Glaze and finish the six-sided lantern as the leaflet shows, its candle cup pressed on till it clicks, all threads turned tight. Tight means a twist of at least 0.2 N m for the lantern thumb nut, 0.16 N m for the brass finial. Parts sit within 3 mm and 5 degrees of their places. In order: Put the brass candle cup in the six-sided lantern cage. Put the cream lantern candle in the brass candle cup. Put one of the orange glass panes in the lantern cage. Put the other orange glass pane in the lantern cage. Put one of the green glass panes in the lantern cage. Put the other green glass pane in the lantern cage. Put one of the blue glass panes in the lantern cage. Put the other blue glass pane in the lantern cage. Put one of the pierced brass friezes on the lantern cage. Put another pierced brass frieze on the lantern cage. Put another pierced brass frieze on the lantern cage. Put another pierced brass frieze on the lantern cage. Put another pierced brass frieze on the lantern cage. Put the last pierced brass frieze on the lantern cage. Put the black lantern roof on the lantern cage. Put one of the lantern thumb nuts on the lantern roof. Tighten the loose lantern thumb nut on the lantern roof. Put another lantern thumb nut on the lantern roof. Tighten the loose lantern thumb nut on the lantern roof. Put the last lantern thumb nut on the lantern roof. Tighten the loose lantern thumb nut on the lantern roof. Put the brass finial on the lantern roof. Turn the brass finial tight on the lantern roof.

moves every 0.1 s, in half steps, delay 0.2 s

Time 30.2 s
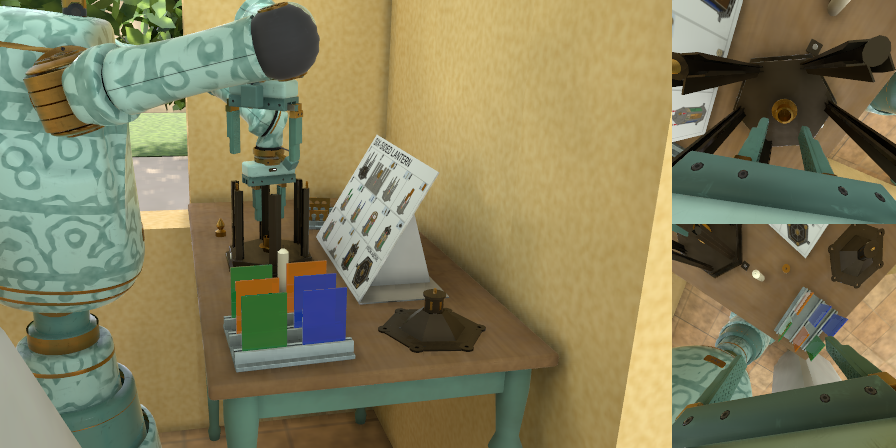C517 R473561550501600500589499454110e486510479 L468610633502600500411502455043e416532678

L502380505501496503500
L508384524501478503500
L513394545499458502500
L516400565499450502500
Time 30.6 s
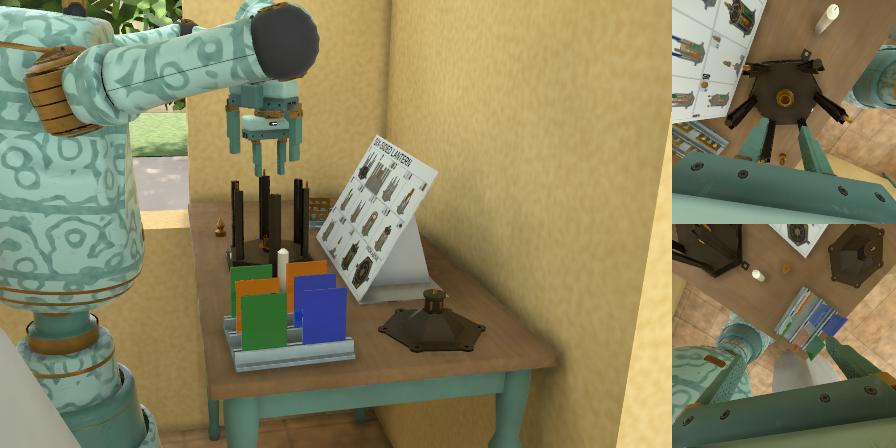C517 R473561550501600500589499454110e486510479 L468584634502600500412501453043e412518680

L520408575501448503500
L523412583502448501500e478454495
L523418583502450501500e484458492
L523422583500452500500e494466490
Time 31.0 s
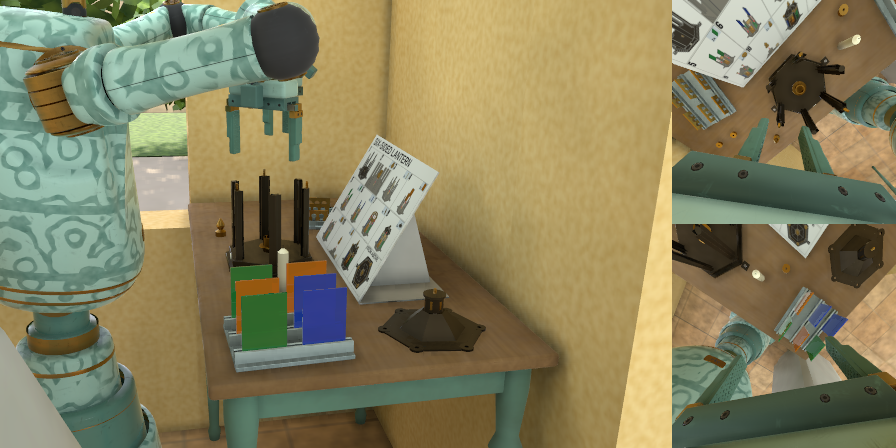C517 R473561550501600500589499454110e486510479 L471564648501600499434500424043e406508680

L520430575500456500500e499470488
L514448556502468501500
L510468534502480501500
L505484516
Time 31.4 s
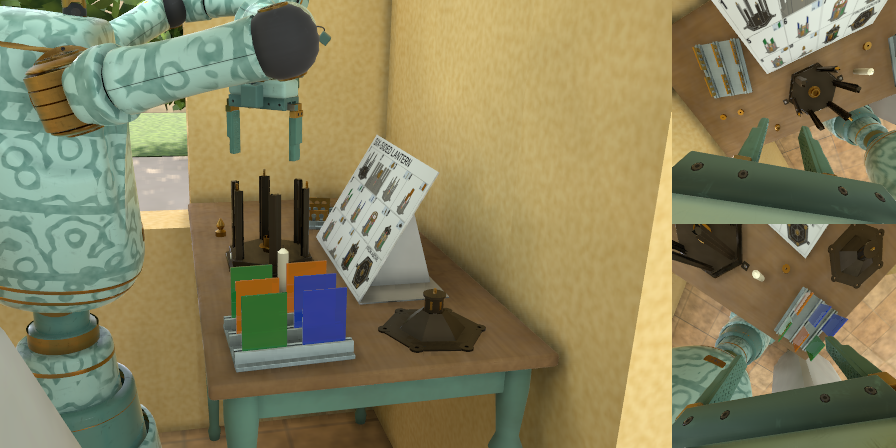C517 R473561550501600500589499454110e486509479 L476548664501600499463499407043e404500678

hold
hold
hold
B500501500
B501506499
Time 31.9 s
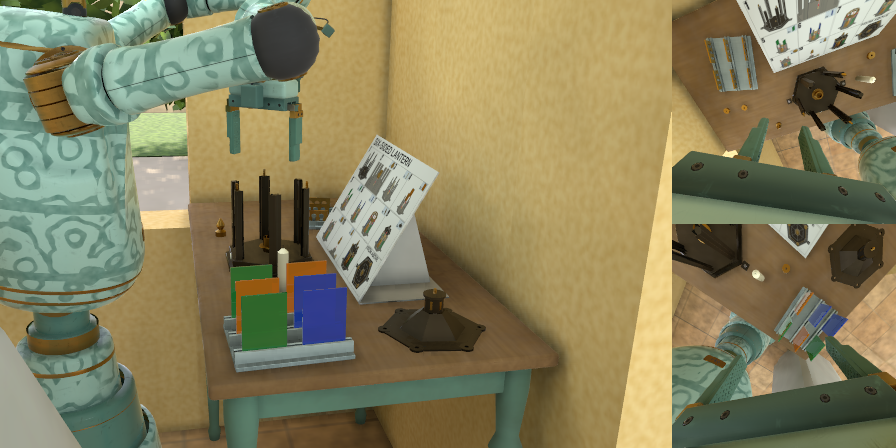C517 R473561550501600500589499454110e486510479 L477545667501600499468500405043e405498677

B502515497
B503526495
B503536493
B504544491
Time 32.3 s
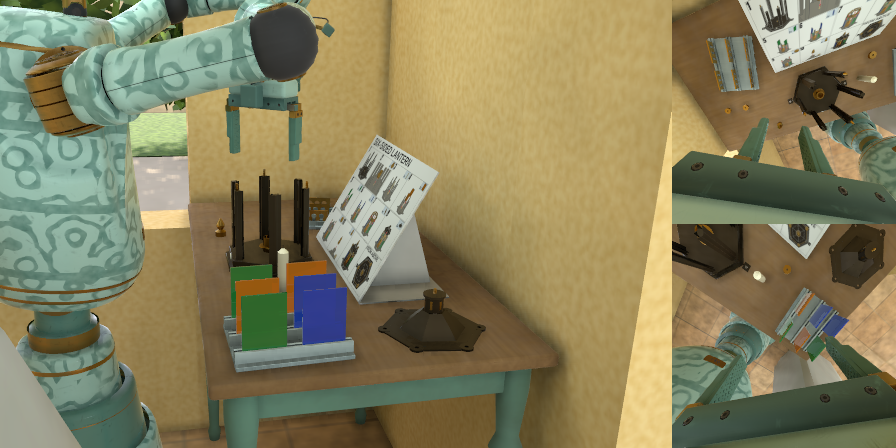C517 R473561552501600500588500453110e485510482 L477545669501600500468500405043e405498680

B505550490
B506554489
B507558488
B506557489
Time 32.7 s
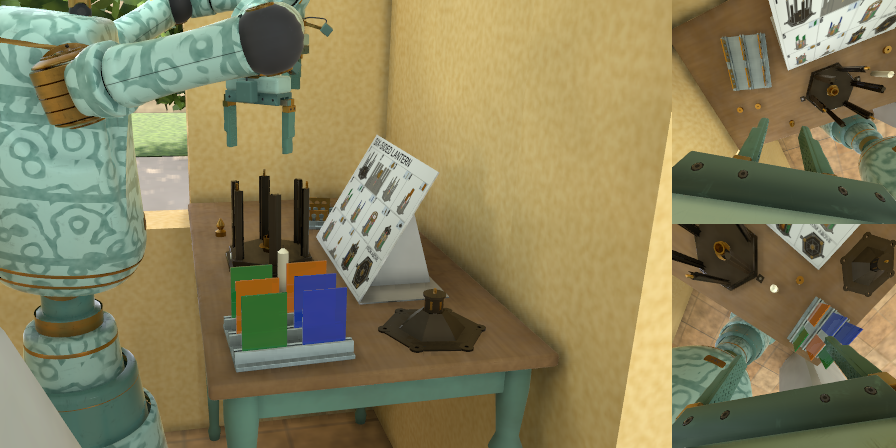C517 R469561567501600500587499451110e479510497 L475545685501600499465500406043e404498697

B506554490
B505550490
B505544491
B504536493
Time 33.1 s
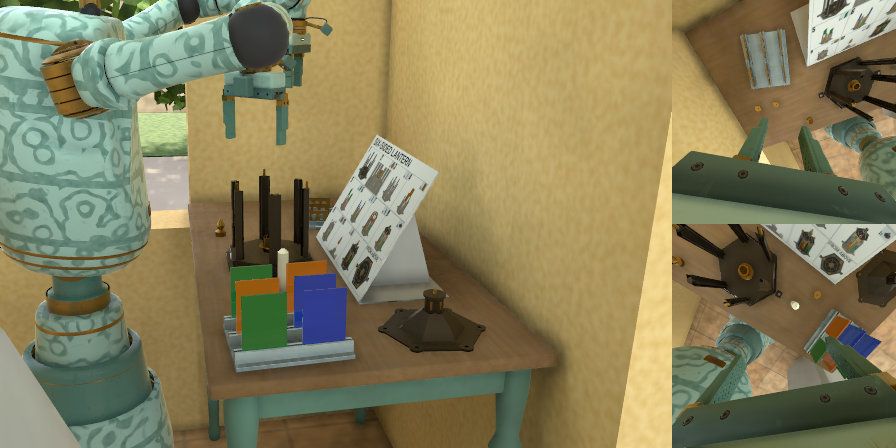C517 R465561588501600499586499449110e473510517 L475545705501600499462500407043e404498719

B503527495
B501516497
hold
hold
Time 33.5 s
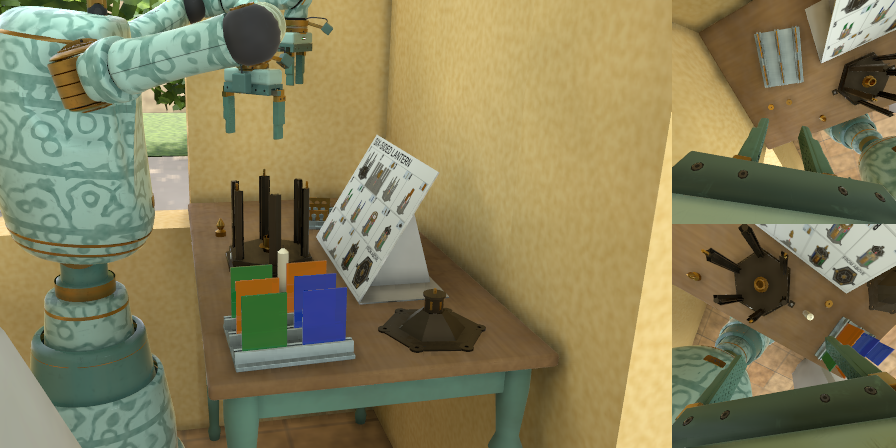C517 R462561602501600499585499447110e469510530 L476545719501600499460500408043e405498734

hold
hold
hold
hold
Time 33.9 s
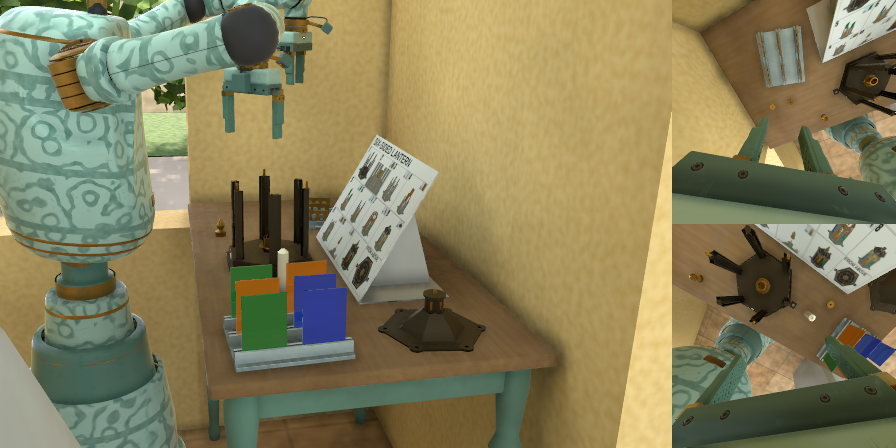C517 R462561602501600500584499446110e469510531 L475545719501600499460500408043e405498735

hold
E494498
E473489
E443476
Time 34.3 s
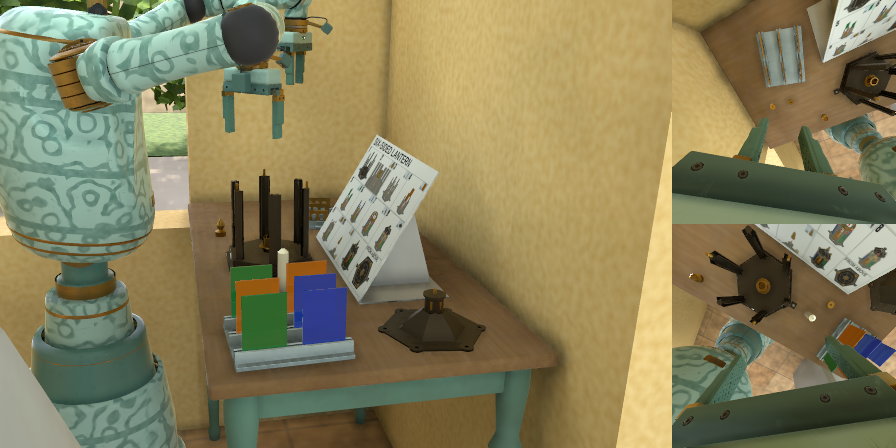C517 R462561603501600500584499446110e469510531 L475545719501600499460500408043e405498735

E416465
E408462
E423468
hold
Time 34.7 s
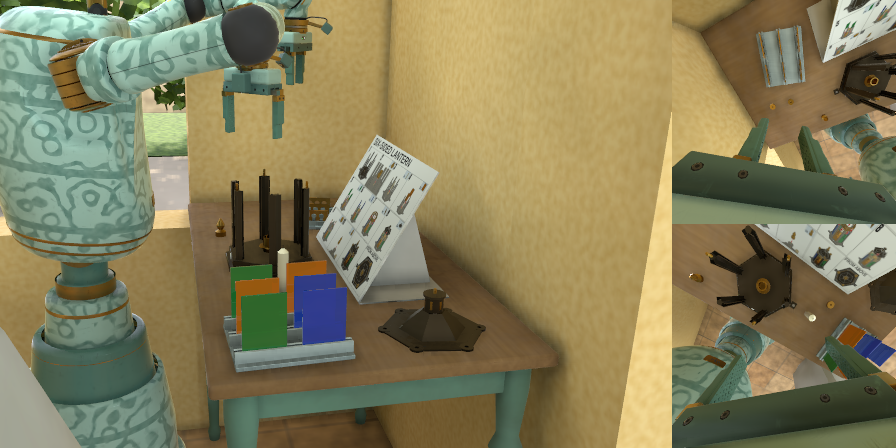C517 R462561603501600500584499446110e469510531 L475545719501600499460500408043e405498735

hold
hold
hold
hold
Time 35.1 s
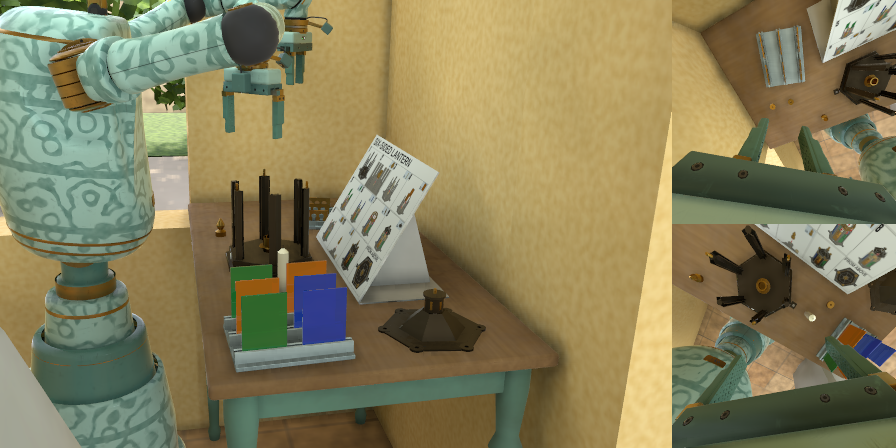C517 R462561603501600500584499446110e469510531 L475545719501600499460500408043e405498735

hold
hold
R504514494500494500460
R511534489500486500460
R521558481500476500460
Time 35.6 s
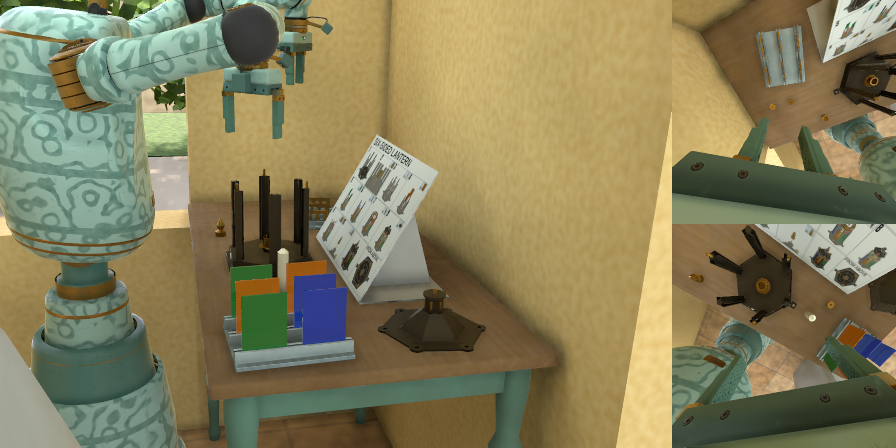C517 R462561603501600500585499447105e469510531 L475545719501600499460500408043e405498735

R528580472500466500472
R532594468500460500500
R534600468500458500500
R534600468502458500500
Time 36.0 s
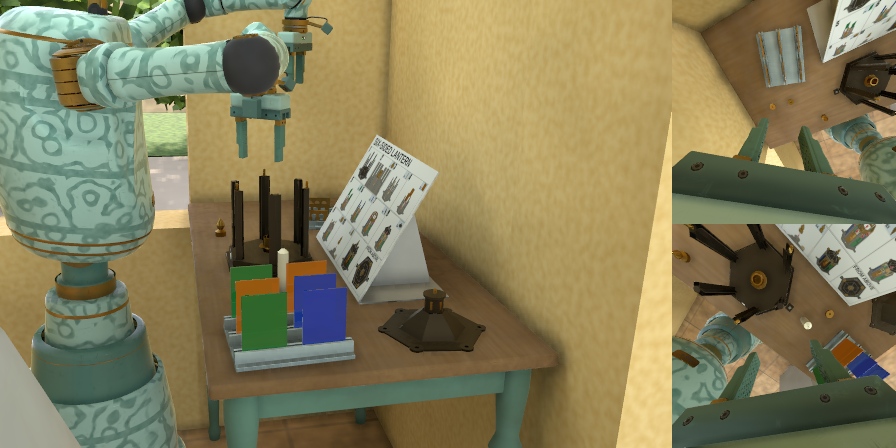C517 R467575598500600499594500465070e469520527 L475545719501600499460500408043e405498735

R534600466502458498500e476592468
R534596468502460498500
R530586472500464498500
R523566478500472498500
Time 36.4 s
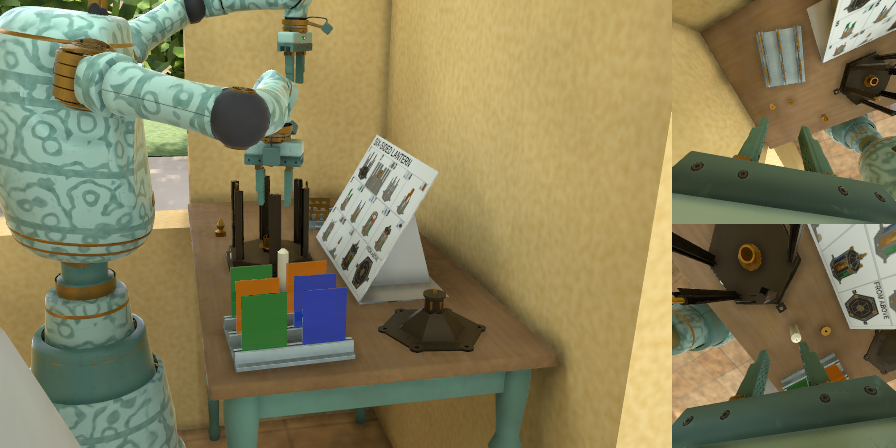C517 R474597591499600500600501495042e466540520 L475545719501600499460500408043e405498735

R515542485500482498500
R508520493
R502506498
hold
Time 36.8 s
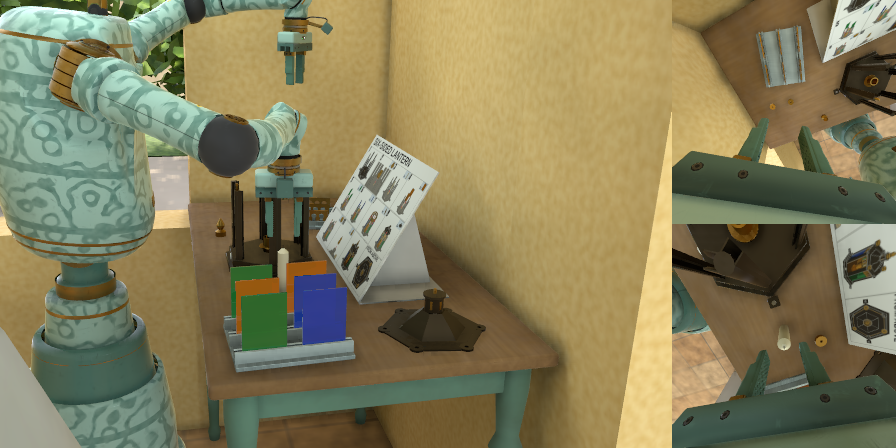C517 R478609586500600499599501513042e462550517 L475545719501600499460500408043e405498735

R500498500
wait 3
R498498502
hold
R500498500
hold
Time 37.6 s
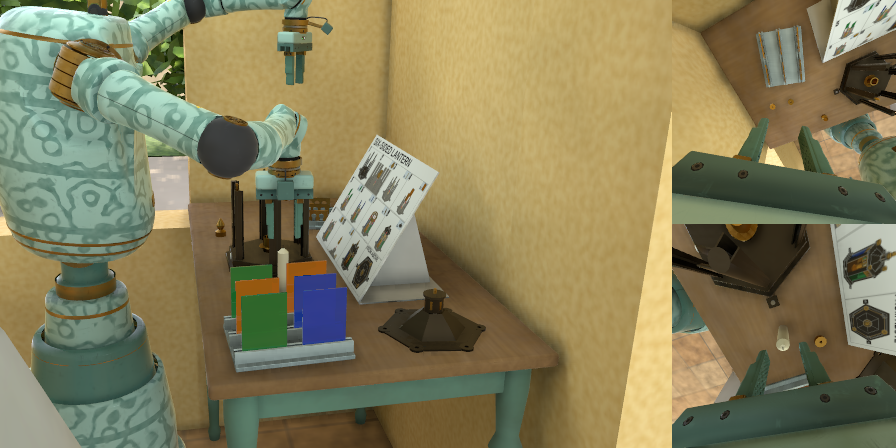C517 R479610587500600499599500513042e462551517 L475545719501600499460500408043e405498735

hold
R498512496
R495526492
R496538494
R498546498
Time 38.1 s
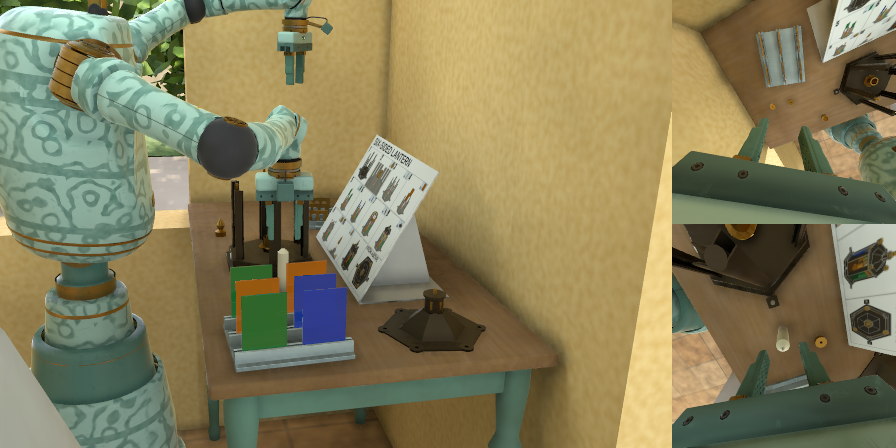C517 R479611586500600499599500513042e462551517 L475545719501600499460500408043e405498735

R498544500
R500534500
R500520500
R498510500
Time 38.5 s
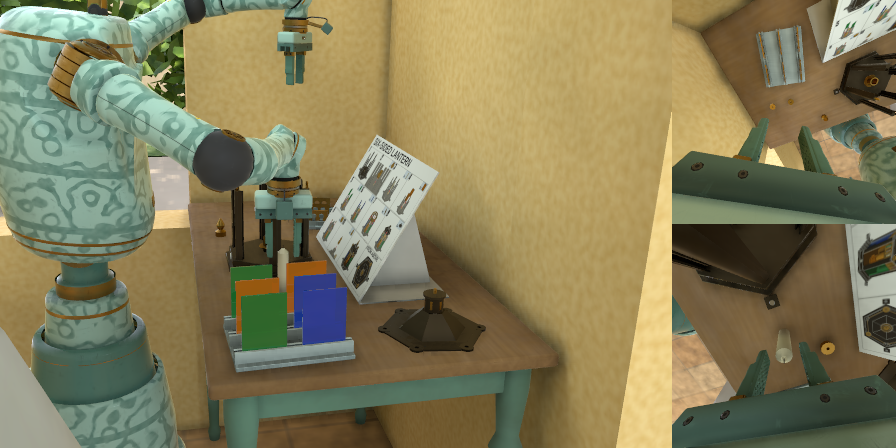C517 R478620586500600499599500513042e460556517 L475545719501600499460500408043e405498735

hold
hold
R500500500502500500460
R500500500502500500460
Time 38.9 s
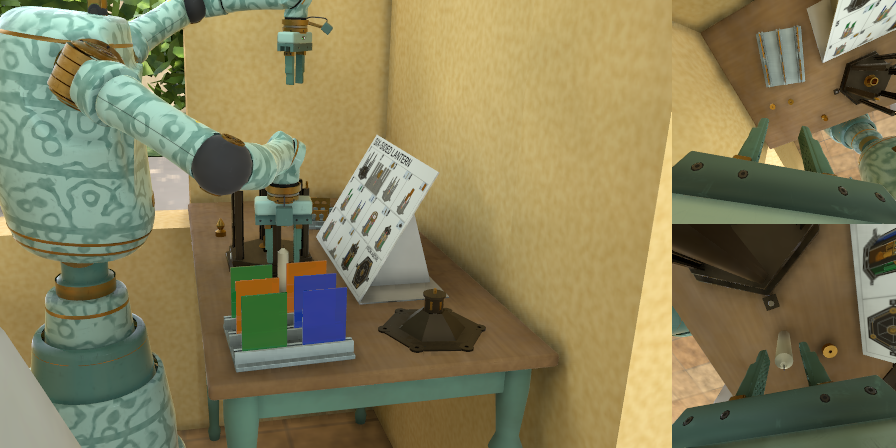C517 R478623586500600499599500513042e459558517 L475545719501600499460500408043e405498735

R500498498500500500460
hold
hold
R498500500
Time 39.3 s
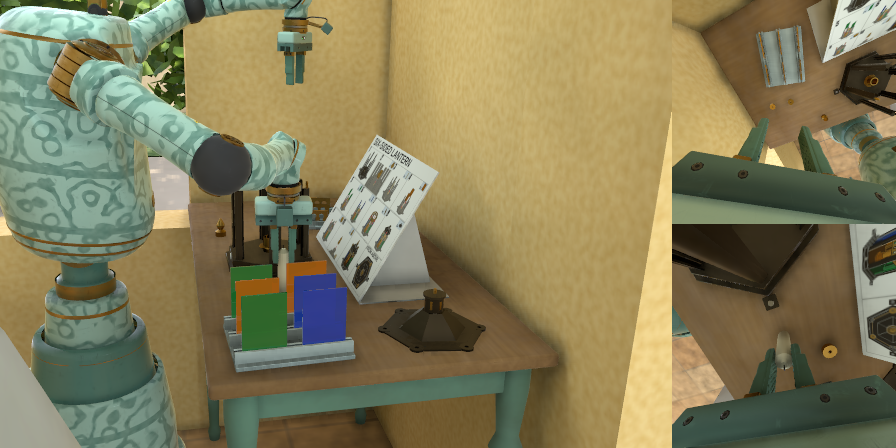C517 R478622585500600500599500513020e459558517 L475545719501600499460500408043e405498735

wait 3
R500478500
R500452500
R498420500
R498396502
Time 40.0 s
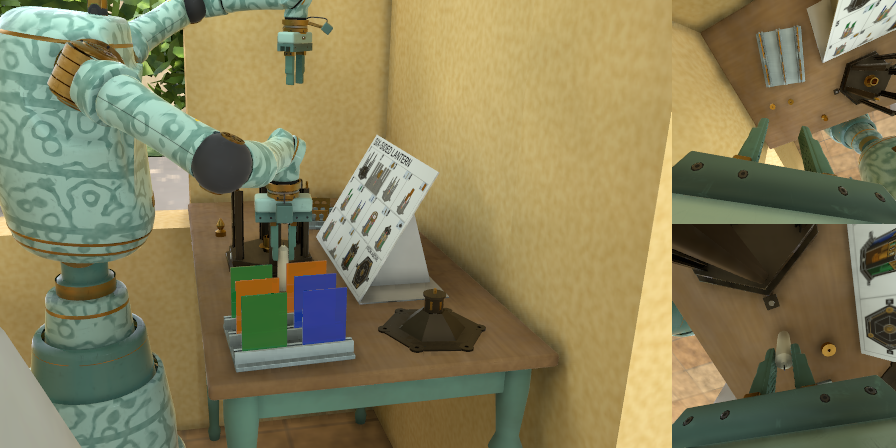C517 R478620586500600500599500513020e459557517 L475545719501600499460500408043e405498735

R498378504
R497374508
R495372516
R492374527
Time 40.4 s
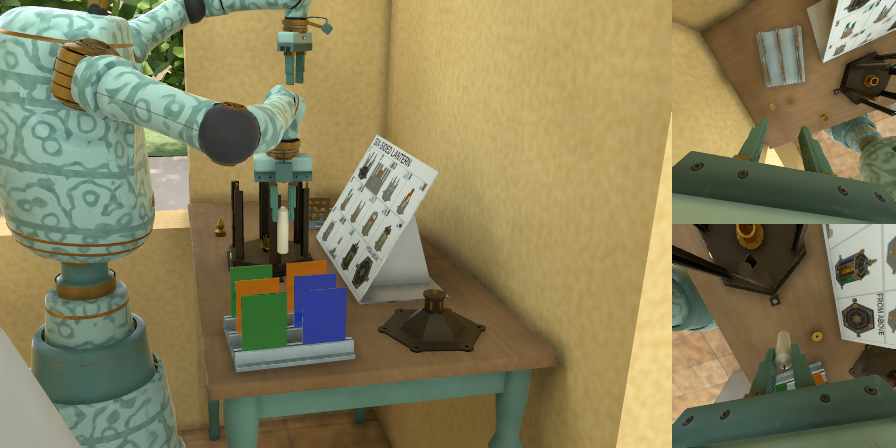C517 R478597586501600500599499513020e463545516 L475545719501600499460500408043e405498735

R487388547498498500500
R481406571
R477438598
R472466616e530466616
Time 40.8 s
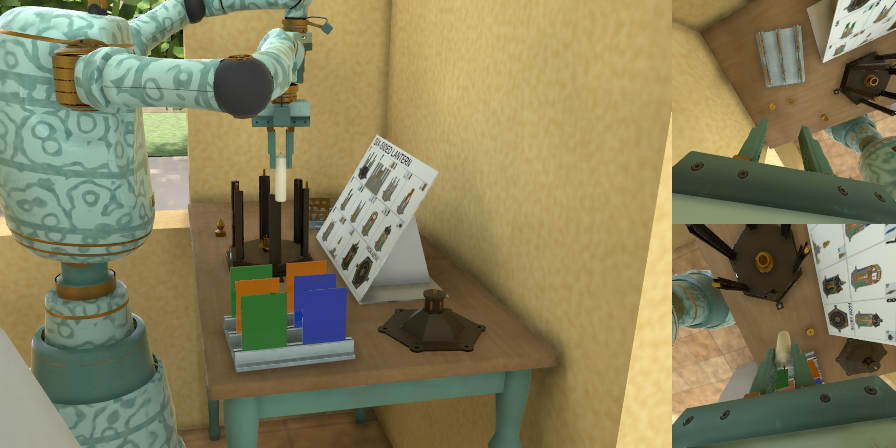C517 R476573594501600500599499514020e467528521 L475545719501600499460500408043e405498735

R470480622e524484621
R470490620
R475526604
R481564577
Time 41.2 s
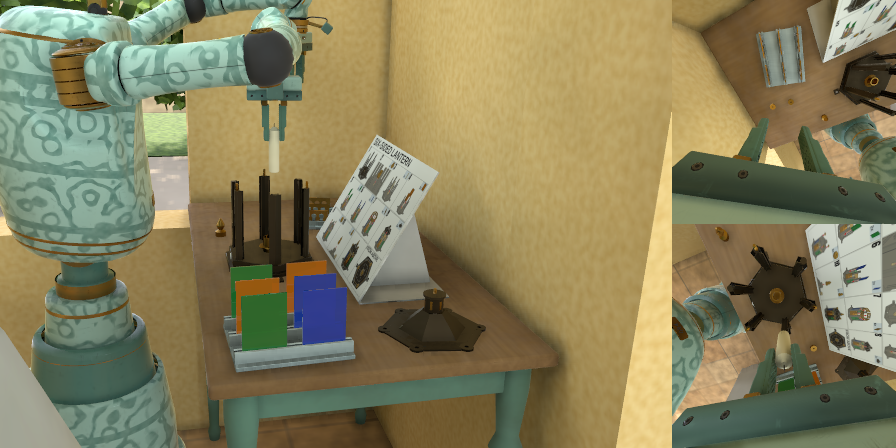C517 R471565618500600499599500514020e474519544 L475545719501600499460500408043e405498735

R489600541
R497618514
R500624502e496602498
R500618500e490600497
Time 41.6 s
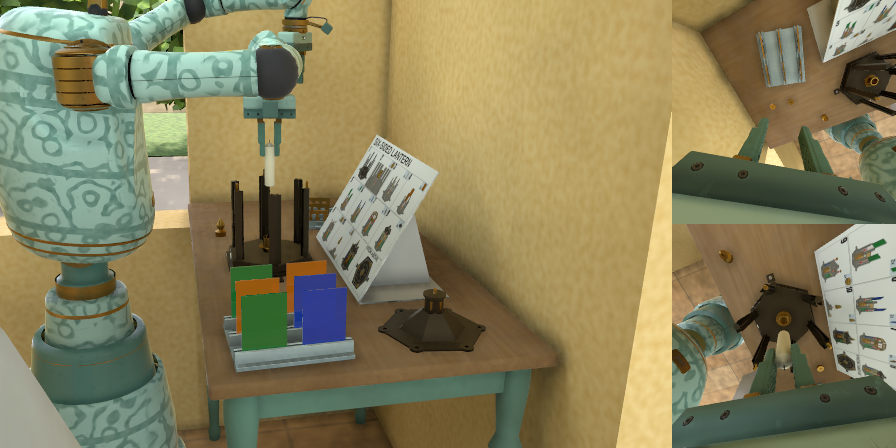C517 R467580632500600499599500514020e475526561 L475545720501600499460500408043e405498735

R498588500
R498558498
R500530498
hold
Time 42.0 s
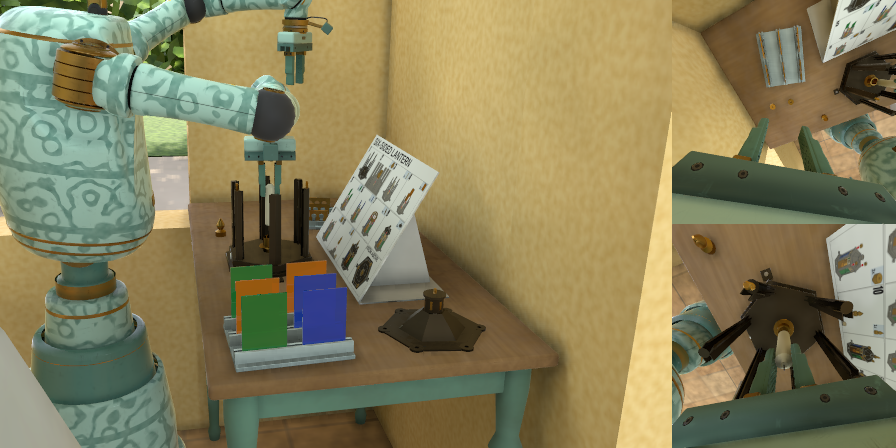C517 R467602632500600499599500514020e473544561 L475545719501600499460500408043e405498735

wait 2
R498500498
R498504498
R498508498
R498510498
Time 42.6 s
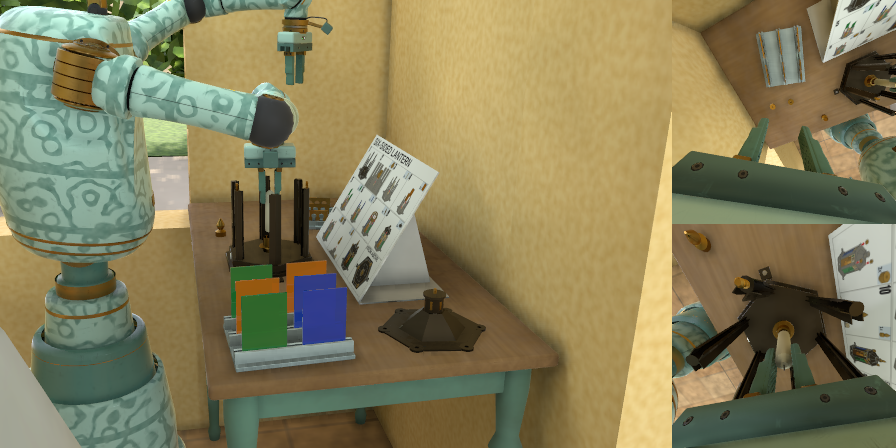C517 R468604632501600500599500514020e473547561 L475545719501600499460500408043e405498735

R498510496
R498512498
R498512500
R500510500
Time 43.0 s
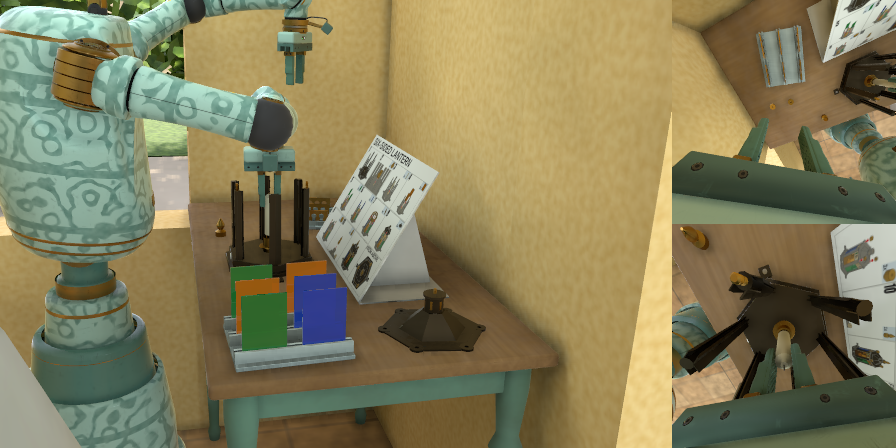C517 R467607632500600500599500514020e472548560 L475545719501600499460500408043e405498735

R500510500
R500510500
R498510500
R498510498
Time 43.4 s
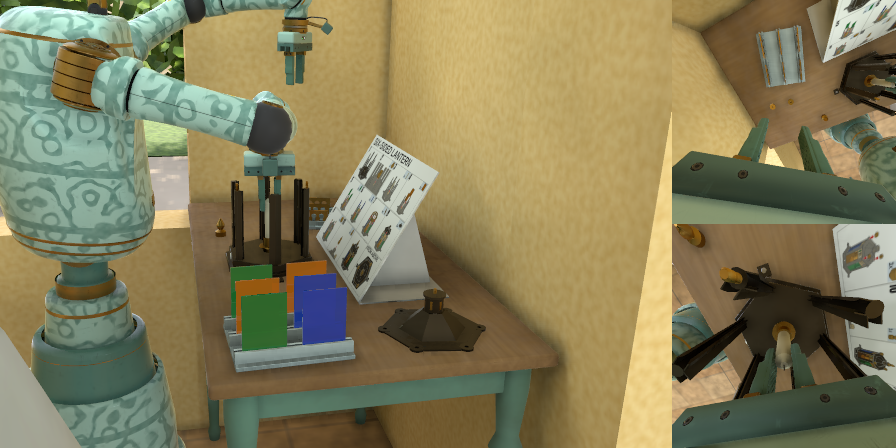C517 R467609632500600500599500514020e472550560 L475545719501600499460500408043e405498735

R500510498
R500510500
R500510500502502500500
hold
